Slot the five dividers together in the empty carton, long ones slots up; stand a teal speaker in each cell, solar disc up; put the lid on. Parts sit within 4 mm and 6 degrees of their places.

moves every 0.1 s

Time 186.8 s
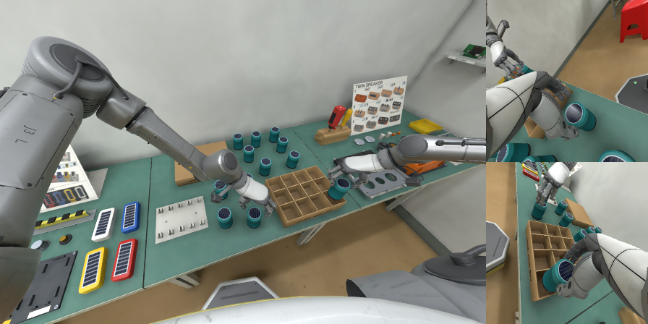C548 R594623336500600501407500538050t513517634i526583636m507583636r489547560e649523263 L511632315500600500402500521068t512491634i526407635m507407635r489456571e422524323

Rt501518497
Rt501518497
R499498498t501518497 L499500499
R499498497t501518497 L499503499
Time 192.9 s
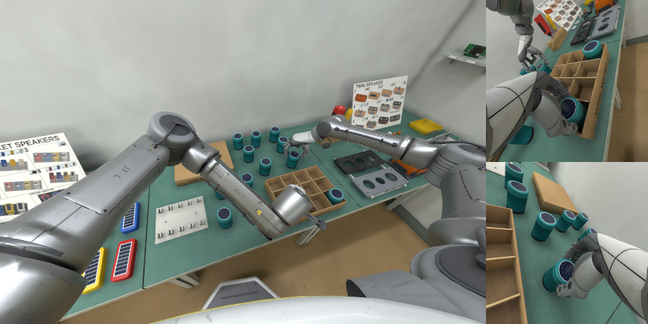C548 R564640391500600500411500545050t513517634i526583635m507583635r489544569e627567307 L547639320500600501454501411050t513484634i526418635m507418635r489454560e455558324

R499477496t501518497i499490499r500500497 L499497499t500501500i500499500m500499500
R501463491t501517497r500500497 L498491498
R504457481t501518497r500500497 L498483498t500500499i500499500m500499500
R506463467t501518497r500501497 L496478498500502500500t500501500i500499500m500499500
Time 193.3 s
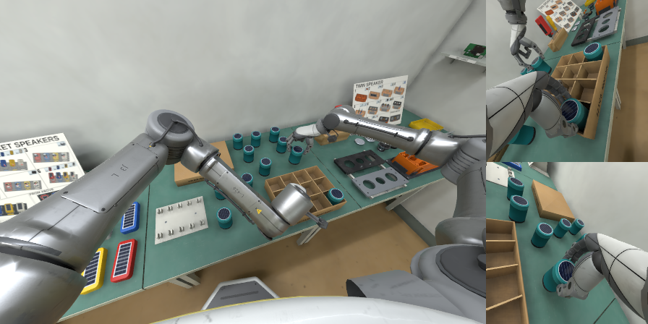C548 R565627387500600500411500545050t513517634i526583636m507583635r489544565e632559303 L547636320500600501454501411053t513486634i526416636m507417636r489454560e455556324

R509475456t501518497r500501497 L490480498500506500500t499504500i500495500m500496500e487481504
R511488449t501518497r500501497 L481485498500510500500t499507500i500492500m500491500r500502505e475480505
R512496447t501518497r500501498e522475464 L474490497500514500500t499505500i500492500
R512499446t501518497e518472465 L469493496500517500500t500502500r500501507
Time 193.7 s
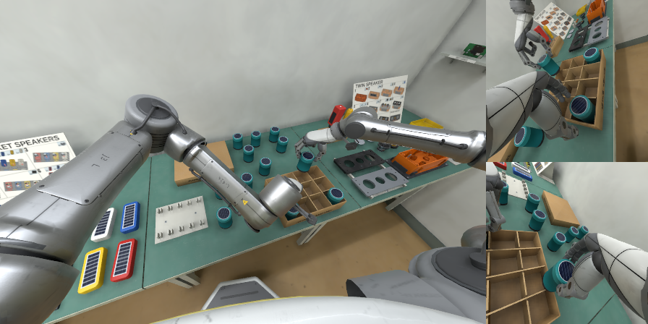C548 R570620367500600501411500545050t513517634i526583636m507583635r489545561e643548288 L540629319500600501442501419066t512491634i526409636m507409636r489455564e445548326

R511499446t501518497r500502499 L467495496499519500500r500501506
R511499444t501518497 L467497496499519500500t500499500r500501506
R512499446t501518497 L467498496500519500500
R512501449t501518497 L467499496500519500500
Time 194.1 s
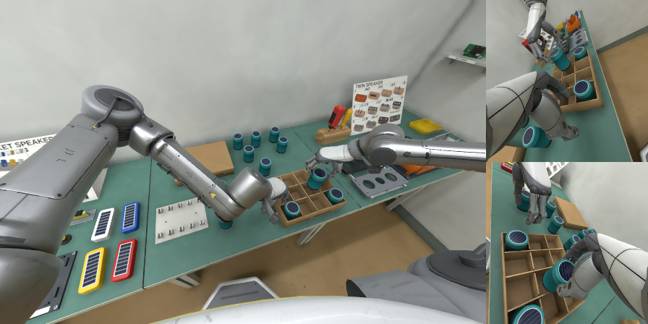C548 R575620344500600501411500545050t513517634i526583636m507583635r489547560e649533271 L526628318500600501421501438067t512491634i526407636m507408636r489457571e426544325

R509503457t501518497 L467499497499518500500e464483492
R506505470t501518497 L466500497499518501500
R503504484t501518497 L467500497499519501500
Rt501518497 L467500497499519500500
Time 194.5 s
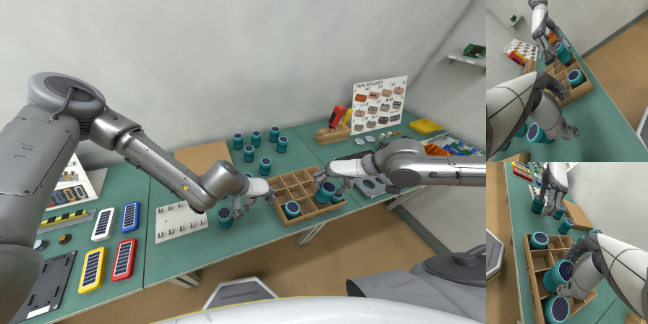C548 R579622331500600501411500545050t513517634i526583636m507583635r489547560e649524264 L512627317500600501407500463067t512491634i526407636m507408636r489457571e411536322

Rt501518497 L467500497499519500500
Rt501518497 L467501497499519500500
R499499498t501518497m500491498 L467501497500518500500
Rt501518497 L467502497500518500500
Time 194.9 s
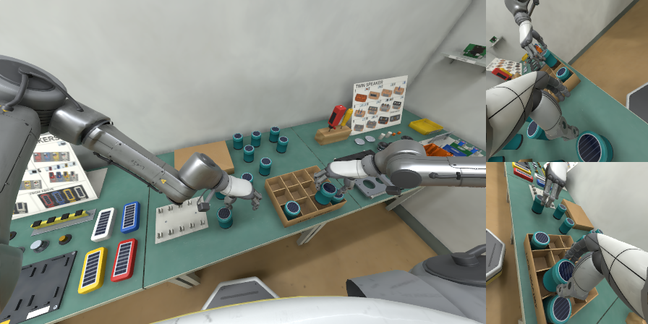C548 R579622330500600500411500545050t513517634i526583636m507583635r489547560e649524264 L498628316501600501400501491067t512491634i526407636m507408636r489457571e400528317

Rt501518497 L468503497499518501500
R499498499t501518497 L470504497499518501500
Rt501518497 L475506497499515501500
Rt501518497 L481508498499510501500
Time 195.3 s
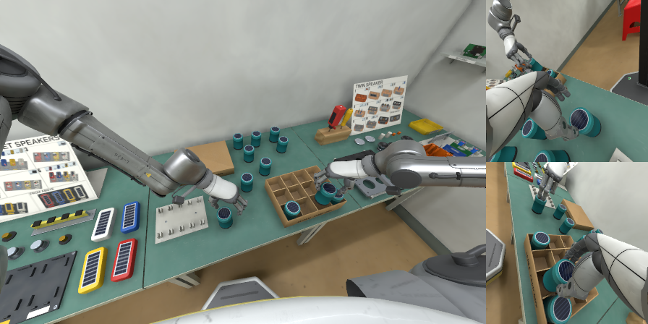C548 R579622330500600500411500545050t513517634i526583636m507583635r489547560e649524264 L485630315501600501401501516067t512491634i526407636m507408636r489457571e398519314

Rt501518497 L489506499500505501500
Rt501518497 L495503499500502501500
Rt501518497
Rt501518497
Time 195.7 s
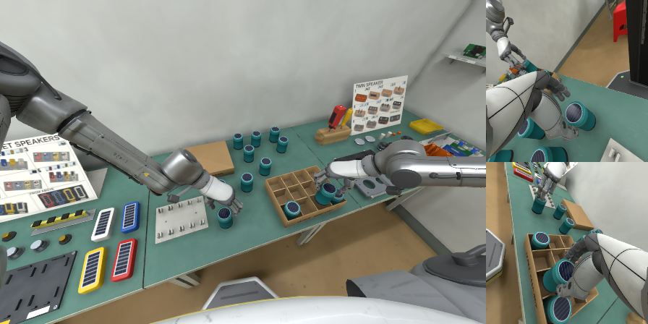C548 R579622330500600500411500545050t513517634i526583636m507583635r489547560e649524264 L483632315500600500402500521067t512491634i526407636m507408636r489457571e399519314

Rt501518497
Rt501518497
Rt501518497
R498499499t500518497
Rt500518497
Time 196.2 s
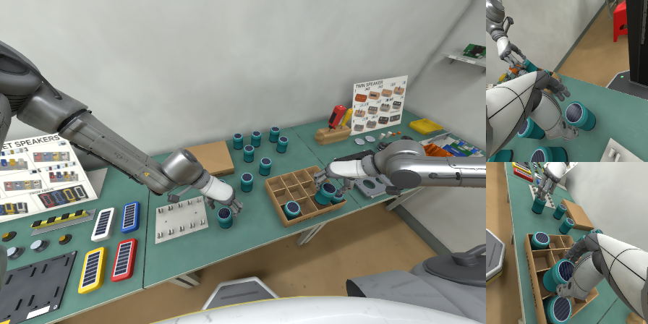C548 R579622330500600500411500545050t513517634i526583636m507583635r489547560e649524264 L483632315500600500402500521067t512491634i526407636m507408636r489457571e399519314

R499499499t500518497
Rt500518497
Rt500518497
Rt500518497
R498502498t500518497 L500503499
R498506497t500518497 L501508499t500498500i500501500m500502500
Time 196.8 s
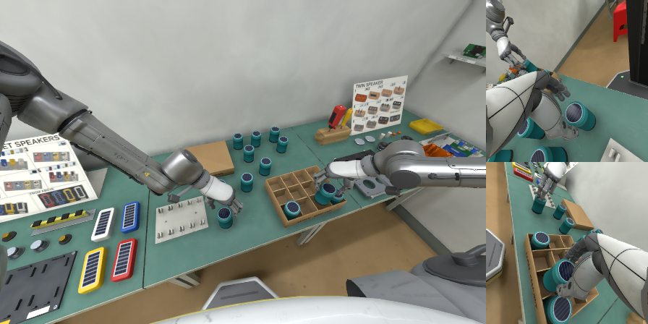C548 R579623330500600500411500545050t513517634i526583636m507583635r489547560e649525264 L483632315500600500402500521067t512491634i526407636m507408636r489457571e399519314

R498512498t500518497 L500513499t501495500i500504500m500505500
R499517498t500518497 L500516499t501492500i500508500m500508500
R499521498t500518497 L500515498t502490500i500510500m500510500
R499523499t500518497 L499510498t502491500i500510500m500506500
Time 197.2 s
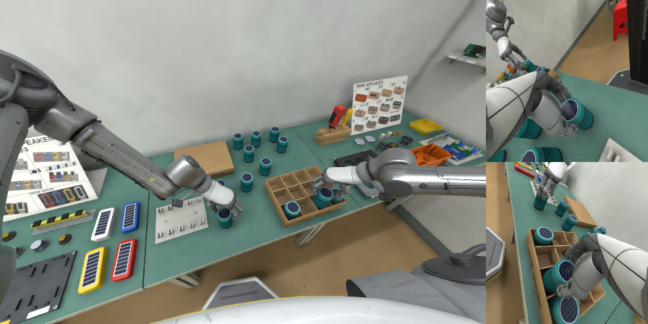C548 R578631330500600500411500545050t513517634i526583636m507583635r489547560e650531266 L483639315500600500402500521053t513485634i526415636m507416636r489457571e399526316

R499521498t500518497 L499505498t500502500i500505500m500506500
R499514498t500518497 Lt500496500i499502500m500502499
R499508499t500518497 Lt501488498i499504499m500505498r500500497
R499504499t500515498i499493499m500493499 Lt502480497i499506499m500506498
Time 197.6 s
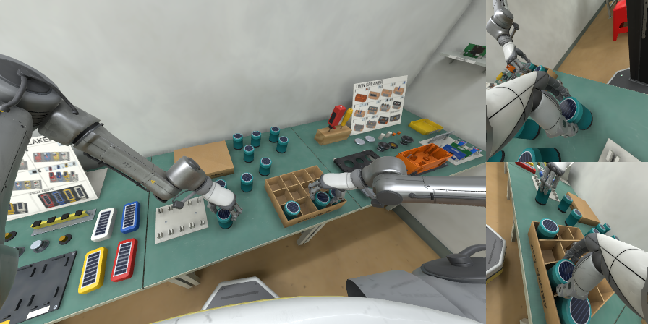C548 R578638330500600500411500545050t513517634i526583636m507583635r489547560e650538267 L483640315500600500402500521051t513485634i526417636m507418635r489456571e399527316

R499502499t500506500i500497500m500497500 L498494499t501481497r500500497
R499500499t500499500i500501500m500501500 L499485499t501481497i499509498m500509498r500500497
R499494498 L502471499500499500500t501482498r500500497
R499485499i500501500m500501500 L505458500500497500500t501482498i499510499r500500497
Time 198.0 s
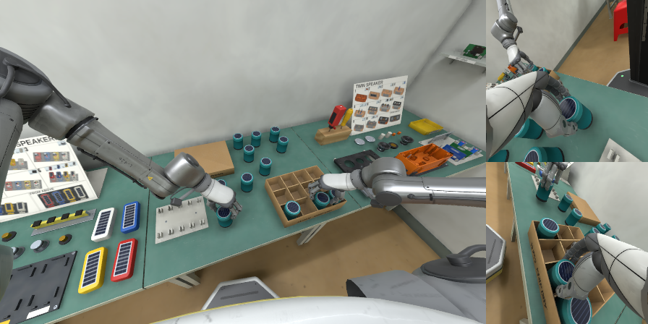C548 R578638330500600500411500545053t513514634i526584636m507584636r489547560e651538267 L484634315500600500402500520049t513483634i526417635m507418635r489456566e399521315

R499470502500501500500t500500499i500501500m500501500 L512453500500494500500t501482497r500499497
R500459508500503500500t500498500i500503500m500503500 L520455501500490500500t501482497r500499497
R501462521500507500500t499494500i500507500m500507500r500498503 L528467502500486500500t501482497r500499497
R502471537500510500500t499494501i500508500m500508500r500499505 L533480503500483499500t501482497
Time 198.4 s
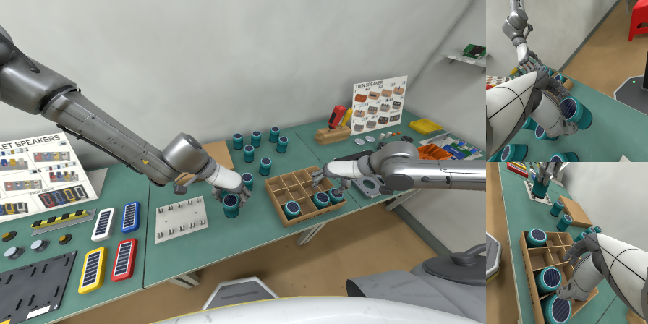C548 R579623335500600500413500550058t512513634i526587636m507587636r489547561e650528266 L492616316500600500400500506049t513483634i526417636m507418635r489455562e403507312

R503483548500513500500t499496500r500499506 L535492504500482499500t501482497r500499498
R503492552500515500500t500499500r500499506 L536497505500482499500t501482497e518520515
R503498550500514500500r500499505 L536499504501482500500t501482497r500498499
R503501546501513499500r500498504 L536499503501481499500t501482497
